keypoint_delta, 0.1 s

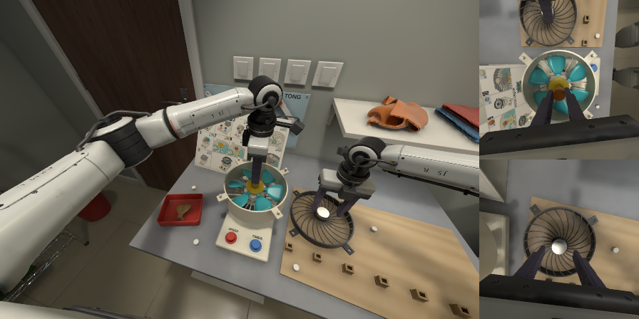R 301 501 292, 0 100 0, 96 0 -29, 70. L 54 385 346, 0 100 0, -20 0 -98, 29. Base. Head 10 42. Camera 585, 0 67 74, 100 0 0

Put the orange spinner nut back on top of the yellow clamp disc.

R500502501500500500500500500 L500501500506500528494500472 B500500500 E501500
